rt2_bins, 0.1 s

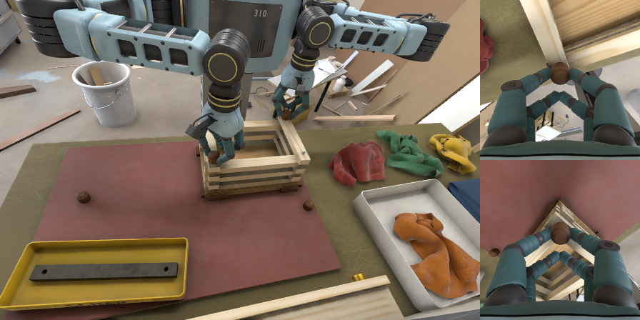R 440 -99 160, 0 0 -100, -74 -68 0, 19, tips 18 -16 131, 19 18 131, -19 5 127, -19 -7 127. L 289 117 159, 0 0 -100, -33 -94 0, 19, tips 19 18 131, 19 -18 132, -19 -7 127, -19 5 127. Base. Camera 790 -162 551, -62 20 -76, 17 98 12

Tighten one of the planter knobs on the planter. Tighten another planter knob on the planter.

0 131 128 128 128 128 84 247 128 128 128 128 128 128 128 128 128 128 128 128 131 130 128 128 128 85 245 128 128 128 128 128 128 128 128 128 128 128 128 128 128 128
